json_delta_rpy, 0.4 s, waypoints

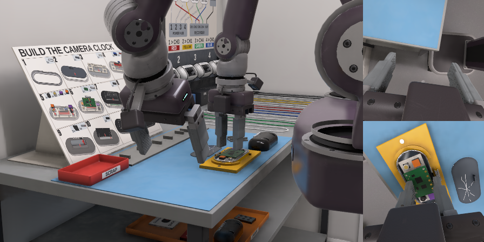R 334 -272 825, 0 0 -100, 95 -30 0, 34. L 336 77 900, -5 -50 -87, -99 11 -1, 94. Base. Camera 71 734 1089, 35 -92 -20, -93 -35 0

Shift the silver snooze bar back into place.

{"right": {"position": {"x": 22.3, "y": -2.9, "z": 0.1}, "rotation": {"roll": 0.1, "pitch": 0.2, "yaw": -44.5}}, "left": {"position": {"x": 0.0, "y": -0.2, "z": 0.0}}}
